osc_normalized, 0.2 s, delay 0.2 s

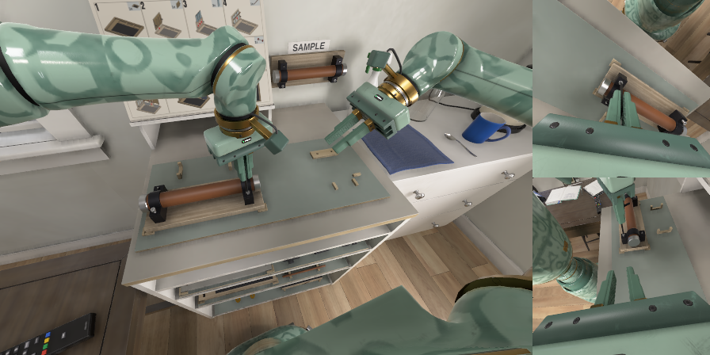R 421 -275 183, 2 75 -66, 100 -2 1, 20. L 445 -78 136, 1 0 -100, -24 97 0, 4. Base. Head -20 49. Camera 171 -27 444, 61 -22 -76, -34 -94 0

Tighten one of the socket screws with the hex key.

[0.000, 0.000, 0.000, 0.000, 0.000, 0.000, 0.63, 0.003, 0.001, 0.000, -0.016, 0.000, 0.670, 1.00, 0.000, 0.000, 0.000, 0.000, 0.000]
